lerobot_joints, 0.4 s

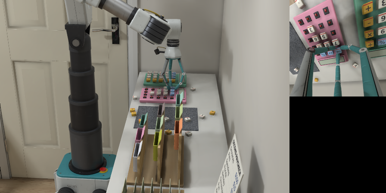R joints 62 9 -102 98 60 -87 52, 426 79 36, 0 -14 -99, 73 67 -9, 23, tips 0 -16 200, 15 9 199, -16 10 200. Torso joints 487. Base. Camera 465 -1842 853, -8 91 -41, 100 9 0
{"j1.pos": 62.2, "j2.pos": 9.0, "j3.pos": -102.3, "j4.pos": 97.7, "j5.pos": 60.3, "j6.pos": -86.8, "j7.pos": 51.8, "grip.pos": 13, "thumb_x.pos": 0.0, "thumb_y.pos": -16.1, "thumb_z.pos": 199.5, "index_x.pos": 15.3, "index_y.pos": 8.7, "index_z.pos": 199.3, "middle_x.pos": -16.5, "middle_y.pos": 10.2, "middle_z.pos": 199.6, "t1.pos": 487.1, "forward.pos": 0.0, "left.pos": 0.0, "turn_left.pos": 0.0}

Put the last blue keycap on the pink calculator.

{"j1.pos": 62.1, "j2.pos": 9.0, "j3.pos": -102.3, "j4.pos": 97.6, "j5.pos": 60.2, "j6.pos": -86.7, "j7.pos": 51.8, "grip.pos": 16, "thumb_x.pos": 0.0, "thumb_y.pos": -19.8, "thumb_z.pos": 199.5, "index_x.pos": 17.5, "index_y.pos": 9.8, "index_z.pos": 199.6, "middle_x.pos": -18.6, "middle_y.pos": 11.6, "middle_z.pos": 199.7, "t1.pos": 487.0, "forward.pos": -0.1, "left.pos": 0.0, "turn_left.pos": 0.0}
